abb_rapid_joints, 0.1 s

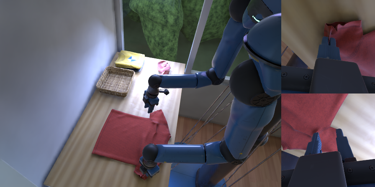R joints -23 -6 100 2 -87 -20, 389 -76 120, 8 7 -99, 68 -73 0, 33. L joints 12 -20 99 -1 -79 42, 290 266 50, -1 2 -100, 81 -59 -2, 2. Torso joints 842. Base. Camera 256 602 1036, 18 -64 -75, -95 -30 3
T_ROB_R: MoveAbsJ [-23.0,-6.3,99.5,2.1,-87.3,-20.2], vmax, fine, tool0;
T_ROB_R: g_MoveTo 32.8;
T_ROB_L: MoveAbsJ [12.1,-19.7,98.5,-1.4,-79.1,42.0], vmax, fine, tool0;
T_ROB_L: g_MoveTo 2.4;
Set_torso [841.6];
Set_base [0.0,0.0,0.0];

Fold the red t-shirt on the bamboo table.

T_ROB_L: MoveAbsJ [14.5,-20.4,96.5,-1.7,-75.1,46.2], vmax, fine, tool0;
T_ROB_L: g_MoveTo 0.0;
Set_base [0.0,-0.2,0.0];
